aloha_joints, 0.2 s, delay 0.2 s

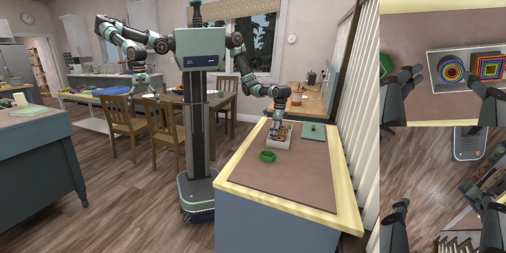R joints -19 111 130 -87 62 133, 363 -369 309, 0 0 -100, 0 100 0, 126, tips 0 -75 146, 12 74 147, -12 74 147. L joints 10 17 90 17 -100 -48, 469 343 84, -1 0 -100, -67 74 0, 77, tips 0 48 145, 12 -46 146, -12 -46 146. Torso joints 842. Base. Camera 1356 -297 534, -92 15 -36, 18 98 -5
[0.174, 0.304, 1.563, 0.303, -1.742, -0.838, 0.61, 0.000, 0.048, 0.145, 0.012, -0.046, 0.146, -0.012, -0.046, 0.146, -0.333, 1.943, 2.271, -1.511, 1.080, 2.319, 1.00, 0.000, -0.075, 0.146, 0.012, 0.074, 0.147, -0.012, 0.074, 0.147, 0.842, 0.000, 0.000, 0.000]

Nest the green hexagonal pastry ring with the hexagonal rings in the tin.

[0.414, 0.072, 1.280, 0.063, -1.693, -0.710, 0.61, 0.000, 0.048, 0.145, 0.012, -0.047, 0.146, -0.012, -0.046, 0.146, -0.332, 1.940, 2.271, -1.512, 1.082, 2.318, 1.00, 0.000, -0.075, 0.146, 0.012, 0.074, 0.147, -0.012, 0.074, 0.147, 0.842, 0.000, 0.000, 0.000]
